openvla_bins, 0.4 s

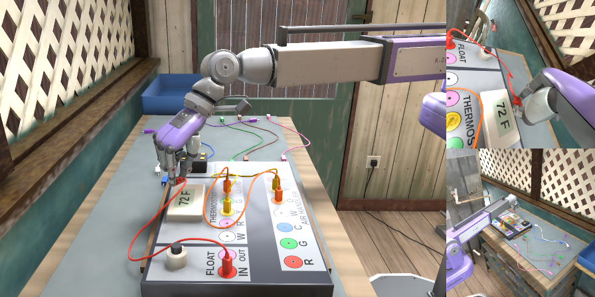R -88 58 722, -5 89 44, -74 27 -62, 0, tips 14 41 122, 16 64 123, 7 33 73, -8 29 66, -17 31 58. Base. Camera 467, 0 -92 -40

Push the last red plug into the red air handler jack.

170 135 88 89 145 97 1 128 128 128 128 128 128 128 128 128 128 128 128 128 128 128 128 128 128
